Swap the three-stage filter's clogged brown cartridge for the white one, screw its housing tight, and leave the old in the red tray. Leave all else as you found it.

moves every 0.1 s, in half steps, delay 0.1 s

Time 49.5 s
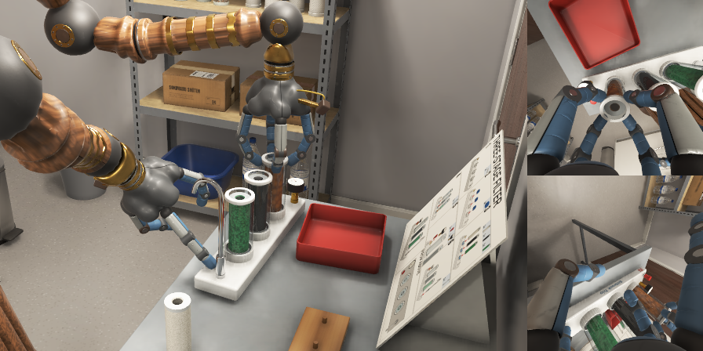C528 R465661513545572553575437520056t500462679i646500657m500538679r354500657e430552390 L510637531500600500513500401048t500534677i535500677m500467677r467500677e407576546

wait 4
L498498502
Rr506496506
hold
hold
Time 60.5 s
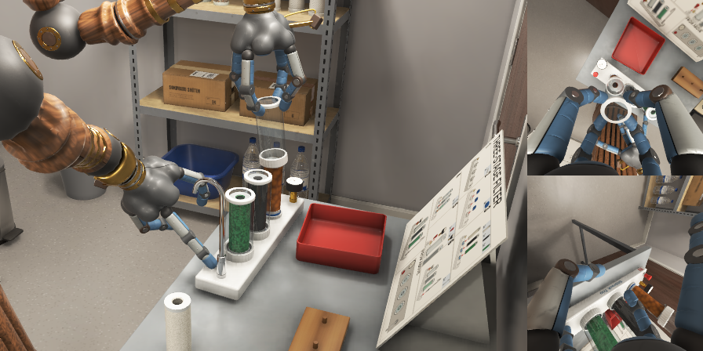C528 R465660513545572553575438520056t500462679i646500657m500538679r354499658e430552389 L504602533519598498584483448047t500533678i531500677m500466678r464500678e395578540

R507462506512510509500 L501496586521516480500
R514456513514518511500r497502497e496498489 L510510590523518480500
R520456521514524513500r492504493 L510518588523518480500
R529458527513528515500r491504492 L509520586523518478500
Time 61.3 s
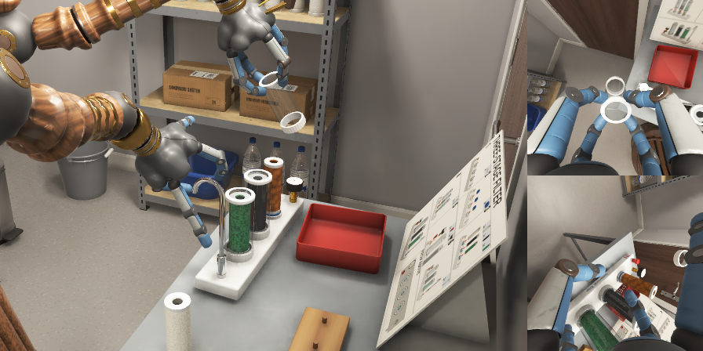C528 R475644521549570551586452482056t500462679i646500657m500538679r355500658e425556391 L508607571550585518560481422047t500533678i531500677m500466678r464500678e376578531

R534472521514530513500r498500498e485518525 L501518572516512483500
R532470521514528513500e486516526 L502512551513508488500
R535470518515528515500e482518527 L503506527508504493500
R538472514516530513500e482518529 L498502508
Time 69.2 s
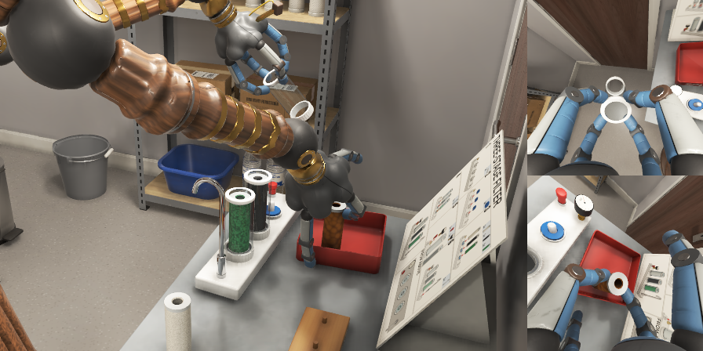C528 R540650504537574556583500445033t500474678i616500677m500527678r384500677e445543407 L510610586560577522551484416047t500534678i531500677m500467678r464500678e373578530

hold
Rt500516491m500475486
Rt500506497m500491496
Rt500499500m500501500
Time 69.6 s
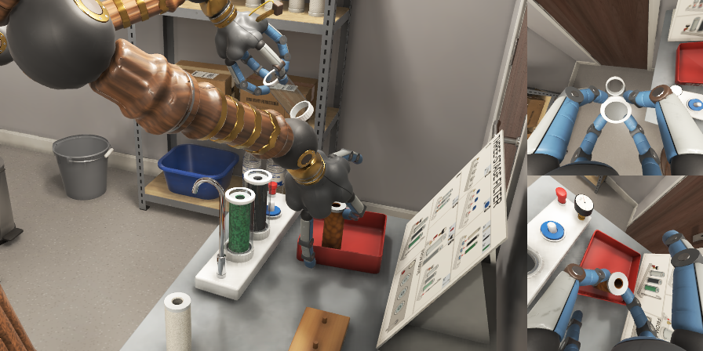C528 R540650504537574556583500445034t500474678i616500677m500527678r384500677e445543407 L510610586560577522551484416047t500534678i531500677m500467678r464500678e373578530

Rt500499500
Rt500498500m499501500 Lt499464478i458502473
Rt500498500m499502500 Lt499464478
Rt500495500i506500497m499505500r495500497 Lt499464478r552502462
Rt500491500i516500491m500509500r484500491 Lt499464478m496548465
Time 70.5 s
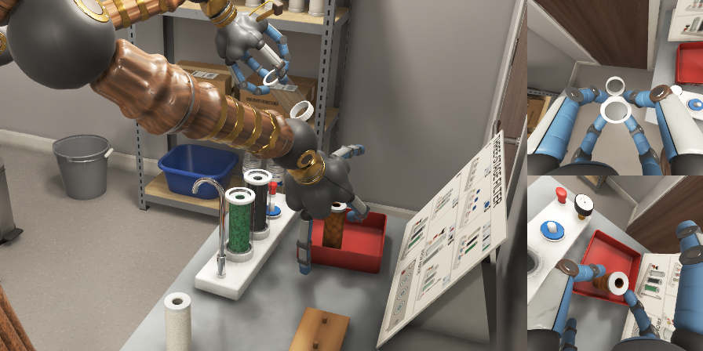C528 R540651504537574556583500445056t500462678i639500663m500538679r362500664e445543407 L510610586560577522551484416047t500534678i531500677m500467678r464500678e373578530

R496494499i505500496r495500496 Lt499464478
R496478499r498500498 Lt499464478
R495460495 Lt499464477
R486454477 Lt499464477
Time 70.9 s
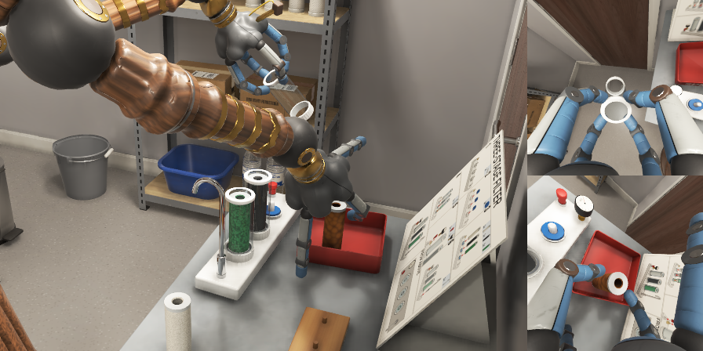C528 R540648504537574556583500445056t500462678i646500658m500538679r355500659e445542403 L510611586560577522551484416047t500534678i531500677m500467678r464500678e373578530

R474458456500502500500r499500499e488494430 Lt499464478
R463474433500504500500e472500419 Lt499464478
R454488415500504502500e456508415 Lt499464478
R452496408e448510416 Lt499464478
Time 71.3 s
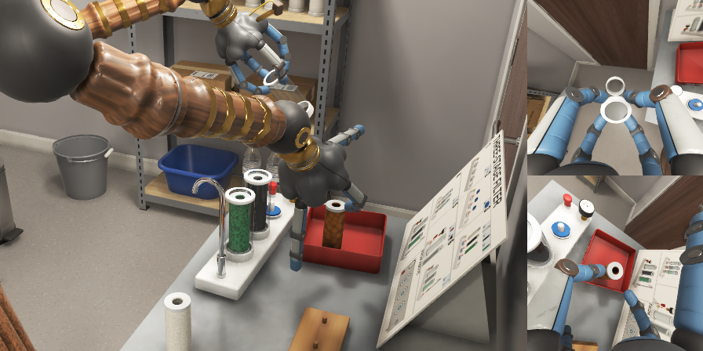C528 R535641495538575554582499443056t500462678i646500658m500538679r354500658e441542390 L510610586560577522551484416047t500534678i531500677m500467678r464500678e373578529

R454498407500504502500e447508420 Lt499464478
R454500407e446502425 Lt499464478
R454500409500504502500e448496428 Lt499464478
R454498409500504502500e447492430 Lt499464478
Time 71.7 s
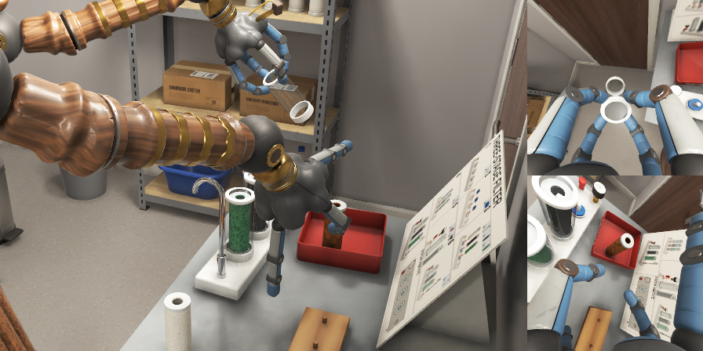C528 R524640471540575553580499440056t500462678i646500658m500538679r354500657e424545368 L510610586560577522551484415047t500534678i531500677m500467678r464500678e373578530

R454498409500504502500e446490434 Lt499464478
R451496410500504502500e446484434 Lt499464478
R449494412500504502500e446482436 Lt499464478i459502474
R444492415500504502500e441480439 Lt499464478
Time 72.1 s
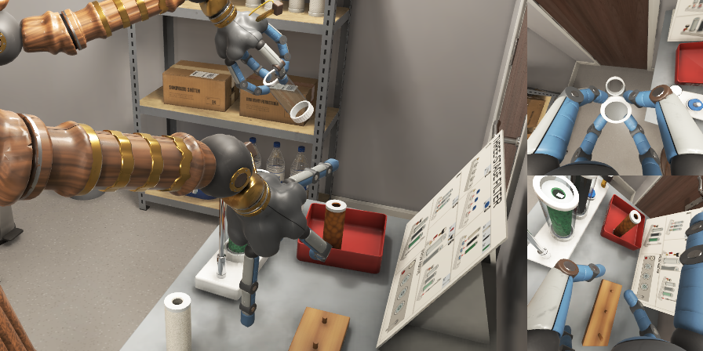C528 R516639454542575551578499437056t500462678i646500658m500538679r354500657e414543356 L510610586560577522551484415047t500534678i531500677m500467678r464500678e373578530

R437490419500504502500e437478442 Lt499464478
R429490428500504502500e432478445 Lt499464478
R421492439500504502500e424482452 Lt499464478
R412496453498504502500e416490462 Lt499464478
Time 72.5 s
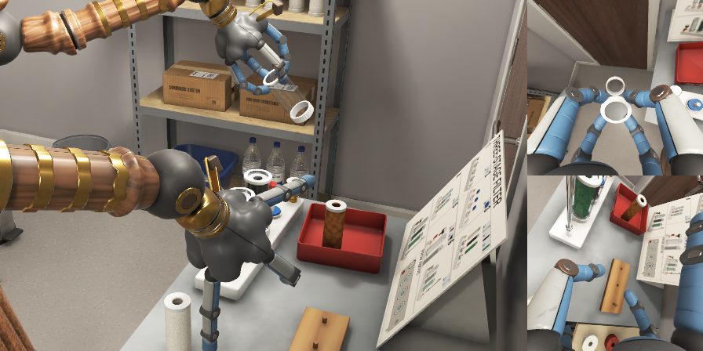C528 R500637434543576549575500434056t500462678i646500658m500538679r354500657e392539341 L510610586560577522551484415047t500534678i531500677m500467678r464500678e373578530

R405500468498504502500e412498473 Lt499464478
R403506484500504502500 Lt498464478
R409510497 Lt498464477
R429510506500502502500 Lt498464477
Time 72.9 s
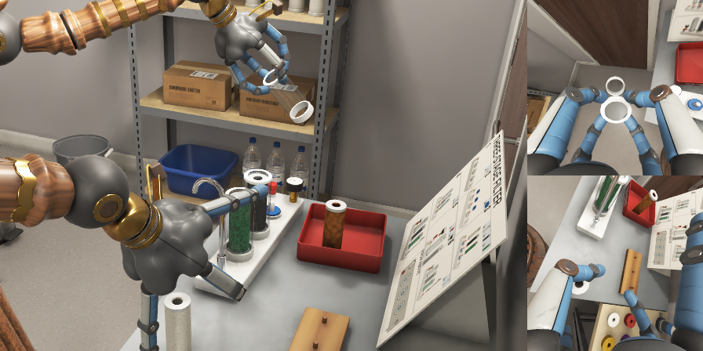C528 R482637428545576547573499432056t500462678i646500658m500538679r354500657e376540337 L509610586561577522551484415047t500534678i531500677m500467678r464500678e373578530

R454508507 Lt498464477
R476504505 Lt498464477
Lt498464477
R498500502 Lt498464477m497548465
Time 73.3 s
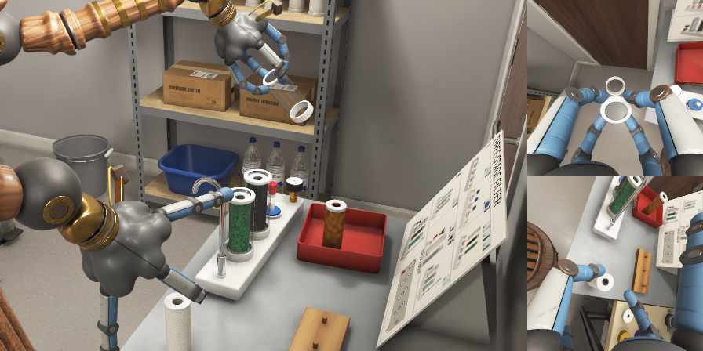C528 R471639429545576546572500431056t500462678i646500658m500538679r354500657e365542338 L509610586560577522551484416047t500534678i531500677m500467678r464500678e374578530

Lt498464477
Lt498464477r552502462
Lt498464477
Lt498464477
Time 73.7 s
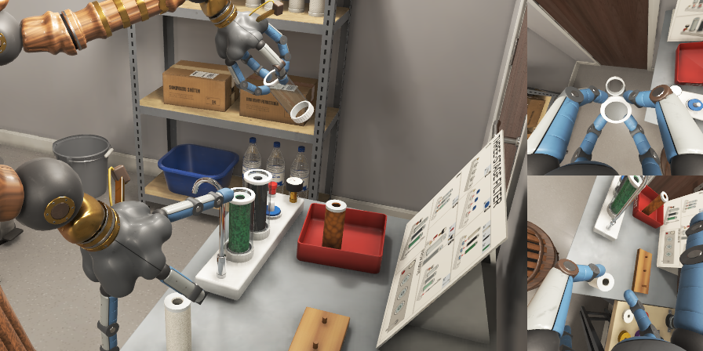C528 R471639429544577546572500431056t500462678i646500658m500538679r354500657e365542338 L510610586560577522551484415047t500534678i531500677m500467678r464500678e373578530

R497500504 Lt498464477
Lt498464477
Lt498464477
Lt498464477
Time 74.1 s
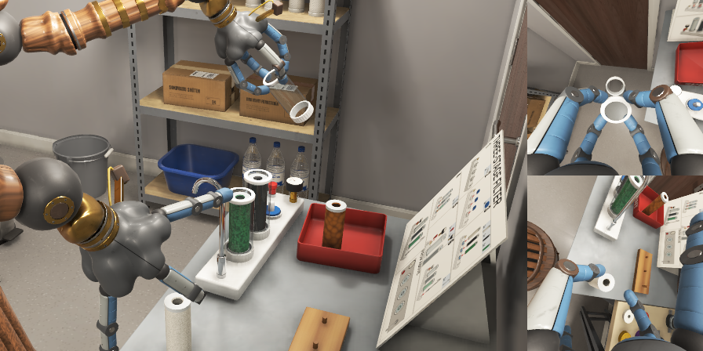C528 R471639429544577546572500431056t500462678i646500658m500538679r354500657e365542338 L510610586560577522551484415047t500534678i531500677m500467678r464500678e373578530

Lt498464477
R498508502 Lt498464477
R494528501 Lt498464478
R494538501 Lt498464478i459502475
R496536501 Lt498464478
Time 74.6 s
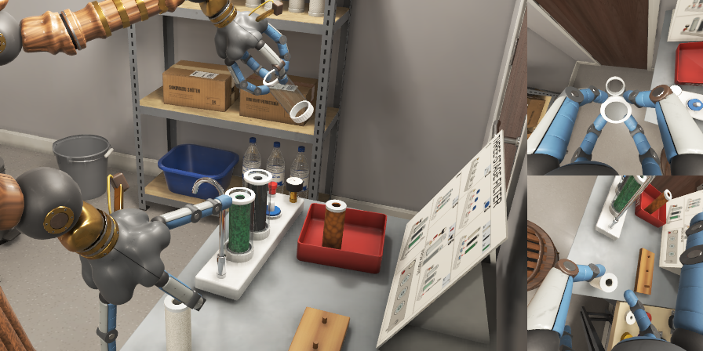C528 R471645429544577546572500431056t500462678i646500658m500538679r354500657e366543339 L510610586560577522551484416047t500534678i531500677m500467678r464500678e373578530

R498532502 Lt498464478
R498528502 Lt498464478
R498520502 Lt498464478
Lt498464478
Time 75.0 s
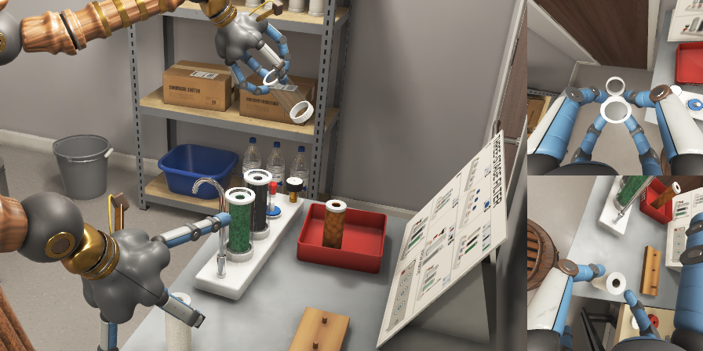C528 R471651429544577547573500431056t500462678i646500658m500538679r354500657e367545341 L510610586560577522551484415047t500534678i532501678m500467678r464500678e373578530

Lt498464478
Lt498464478
Lt498464478
Lt498464478
Lt498464478
R500500502 Lt498464478
Lt498464478
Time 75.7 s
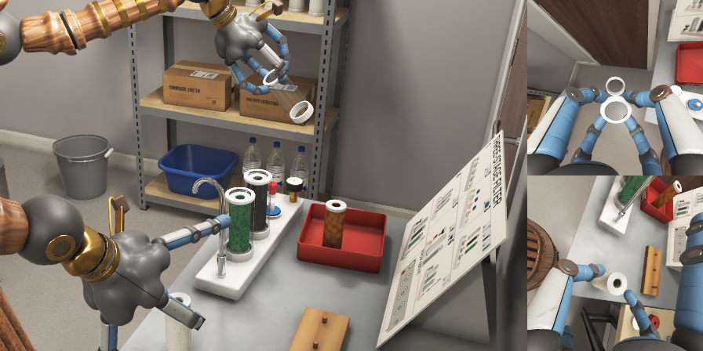C528 R471651429544577546572500431056t500462678i646500658m500538679r354500657e367545342 L510610586560577522551484416047t500534678i532501678m500467678r464500678e373578530

Lt498464478
Lt498464478m496547466
Lt498464478
Rt500502500m500497500 Lt498464478
Rt500507501m500491500 Lt498464478r552503462
Rt500511501m500488500 Lt498464478
Rt500503500m500498499 Lt498464477
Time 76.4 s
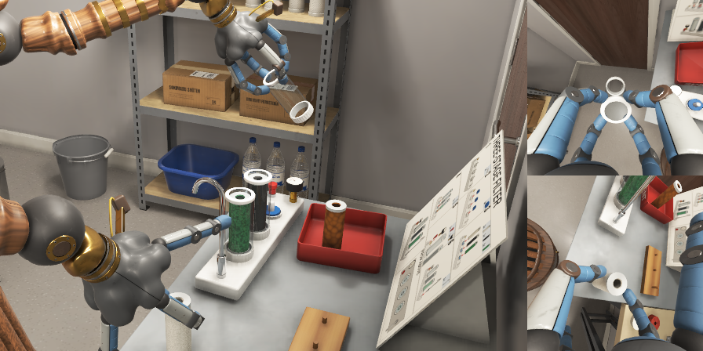C528 R471651429544577546572500431042t500469679i646500658m500531679r354500657e367545342 L510610586560577522551484415047t500534678i532501678m500467678r464500678e373578530

Rt500508496i498500501m500488495r503500503 Lt498464477
Rt500516492i495500504m500476488r507500506 Lt498464477
Rt500524488i492500506m500466481r508500506 Lt498464478
Rt500524487i492500506m500467480r508500506 Lt498464478
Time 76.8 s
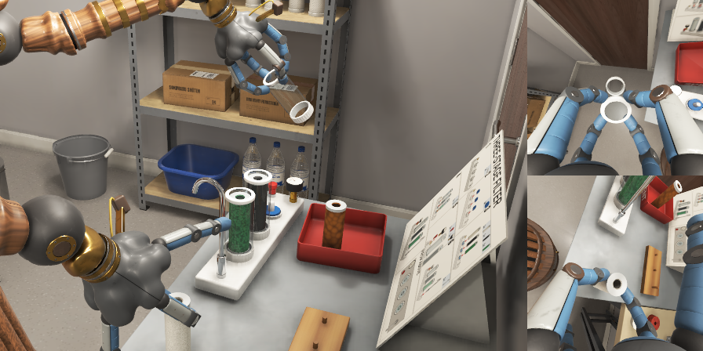C528 R471651429544577546572500431033t500473678i641500662m500525677r360500663e367545342 L510610586560577522551484416047t500534678i532501678m500467678r464500678e373578530

R498494502i492500506r508500506 Lt498464477
R498478502i492500505r508500505 Lt498464477
R504462503t500522487i492500505r508500505 Lt498464478
R522456513500502500500i492500505r508500505e513496497 Lt498464478
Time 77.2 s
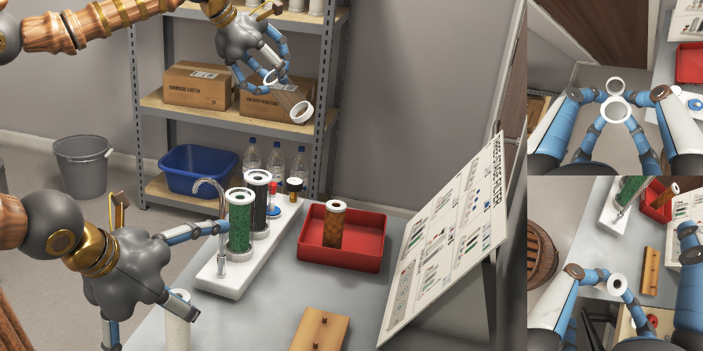C528 R471648429544577546572500431032t500474678i632500668m500525677r369500669e367545341 L510610586560577522551484415047t500534678i532501678m500467678r464500678e373578530

R545456528i492500505r508500505 Lt498464478
R566458544500502500500i492500505r509500505 Lt498464478
R579460553500504500500i491500504r508500504 Lt498464478
R582460560500504500500i492500504r506500503 Lt498464478
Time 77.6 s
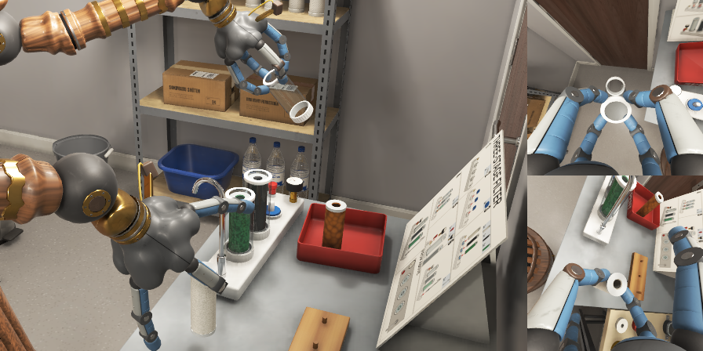C528 R485638437545577546571501429032t500474678i621500675m500525677r380500675e376548345 L510610586560577522551484416047t500534678i532501678m500467678r464500678e373578530

R578460565498504498500 Lt498464478
R574460568498504498500e560534557 Lt498464478
R569458570500506498500e562528558 Lt498464478
R565456573500506498500 Lt498464478i460502475
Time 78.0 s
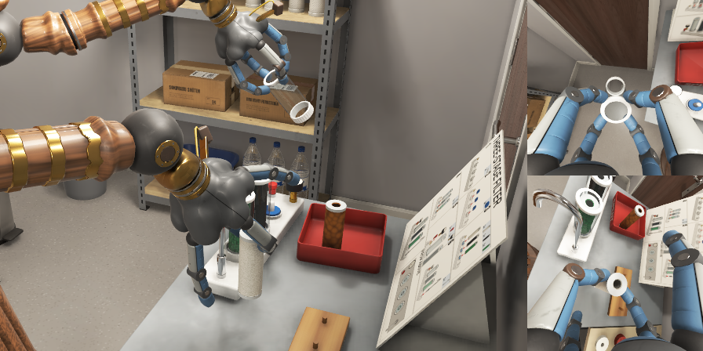C528 R503629451546577544569500427032t500474678i616500677m500525677r383500677e390555357 L510610586560577522551484416047t500534678i532501678m500467678r464500678e373578530

R561456578500506498500 Lt498464478
R554454583e559520568 Lt498464478
R548452585498504498500e562512564 Lt498464478
R541450588498506498500e560510564 Lt498464478
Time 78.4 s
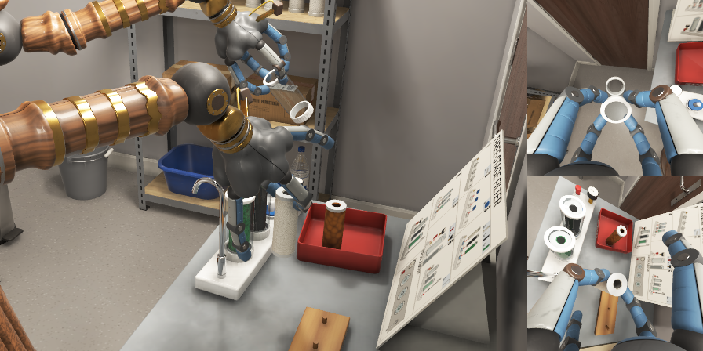C528 R516619469547577543567500426032t500474678i616500677m500525677r383500677e403559371 L510610586560577522551484416047t500534678i532501678m500467678r464500678e373578530

R532452590500506498500e558506565 Lt498464478
R521452594501506496500e554502562 Lt498464478
R512452599501506496500e552498562 Lt498464478
R502456600e548498563 Lt498464478
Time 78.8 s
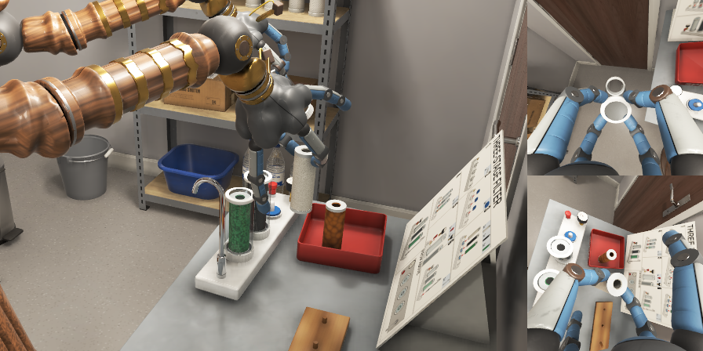C528 R522609490549577540563500423032t500474678i616500677m500525677r383500677e416559385 L510610586560577522551484416047t500534678i532501678m500467678r464500678e373578530

R491460600500504498500e542496564 Lt498464478
R477470601500504498500e534498564 Lt498464477
R467484601500504498500e525502565 Lt498464477
R458508595500504498500e511508564 Lt498464478
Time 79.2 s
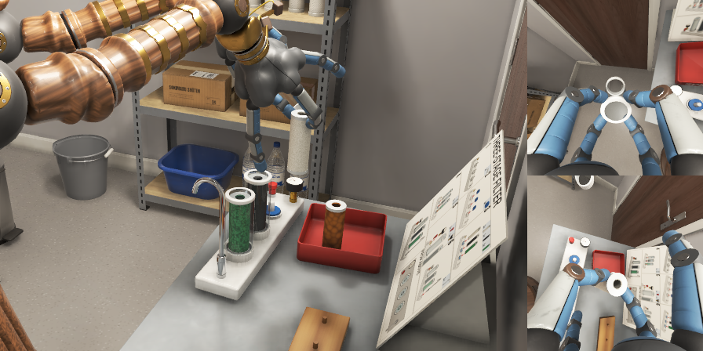C528 R518603513550577539561500421032t500474678i616500677m500525677r383500677e424559400 L510611586560577522551484416047t500534678i532501678m500467678r464500678e373578530

R454530584501504496500e498512559 Lt498464478
R458556567503504496500e485516550 Lt498464478
R464580548502504498500e479518543 Lt498464477
R478590526e481516533 Lt498464477
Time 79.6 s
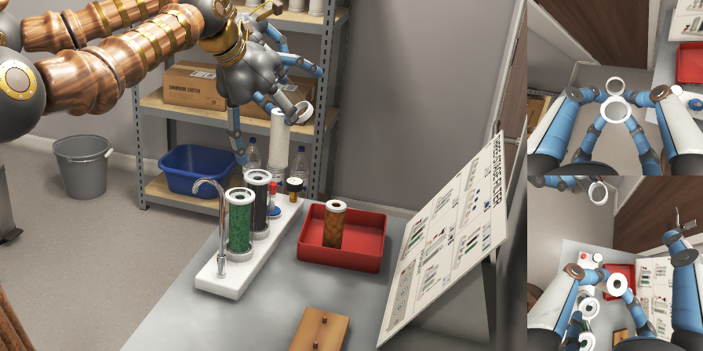C528 R510615529552577537558500419032t500474678i616500677m500525677r383500677e422562411 L510610586560577522551484416047t500534678i532501678m500467678r464500678e373578530

R492590511500502498500e485512525 Lt498464478
R498572502e490508516 Lt498464478
R496550497 Lt498464477
R497524495 Lt498464477
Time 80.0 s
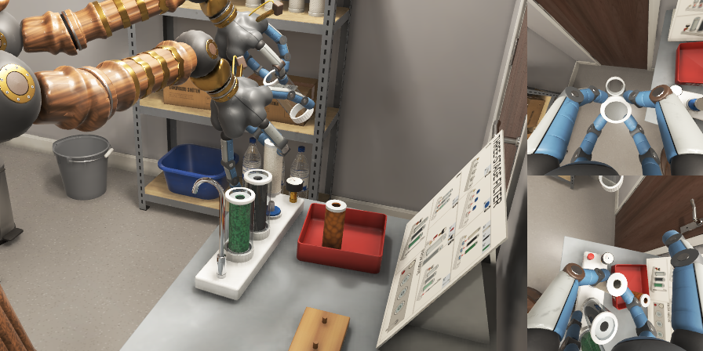C528 R509632531553577537557499418032t500474678i616500677m500525677r383500677e419564416 L510611586560577522551484416047t500534678i532501678m500467678r464500678e373578530

R497506495 Lt498464477
Lt498464478
Lt498464478
Lt498464477
Lt498464477
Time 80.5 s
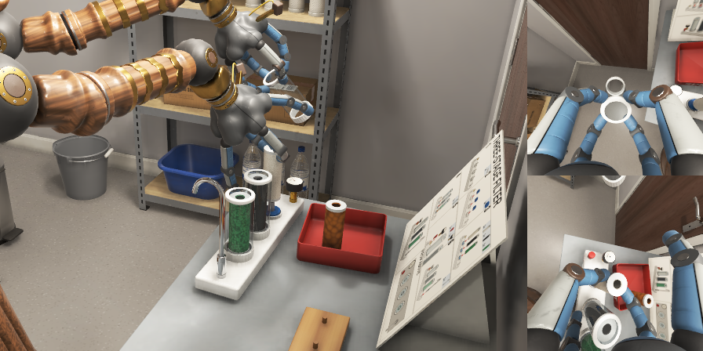C528 R509633531553576537558500418032t500474678i616500677m500525677r383500677e419565416 L510610586560577522551484416047t500534678i532501678m500467678r464500678e373578530

Lt498464477
R497496495 Lt498464477
Lt498464477
Lt498464477
R498498498t500522488m499467479r501500500 Lt498464477
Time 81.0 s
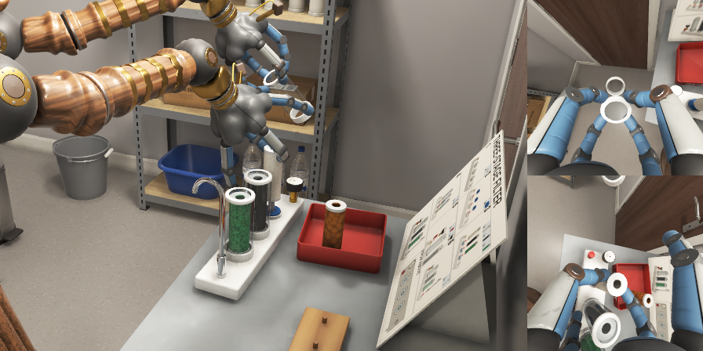C528 R509633530553576537558500418032t500474678i616500677m500525677r383500677e419565415 L510610586560577522551484416047t500534678i532501678m500467678r464500678e373578530

Lt498464477
R498504498 Lt498464477
R498516498 Lt498464477
R498524498 Lt498464477
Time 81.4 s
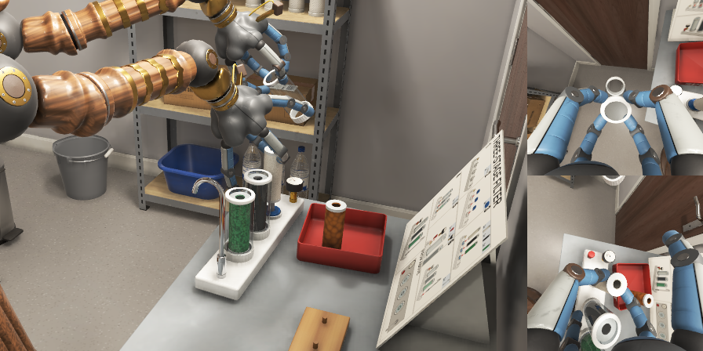C528 R509634530553576537558500418032t500474678i616500677m499525677r385500677e419565416 L510610586560577522551484416047t500534678i532501678m500467678r464500678e373578530

R496522497 Lt498464477
R496520499 Lt498464477
R496520499e507494506 Lt498464477
R496514497e507494504 Lt498464477
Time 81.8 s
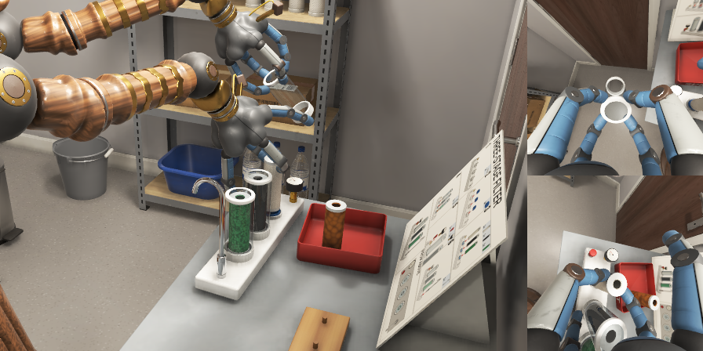C528 R509640530553576537558500418032t500474678i616500677m499525677r384500677e418565417 L510610586560577522551484416047t500534678i532501678m500467678r464500678e373578530

Re506498501 Lt498464477
Lt498464477
Lt498464477
R498500498 Lt498464477
Rt500511494m500482491 Lt498464477
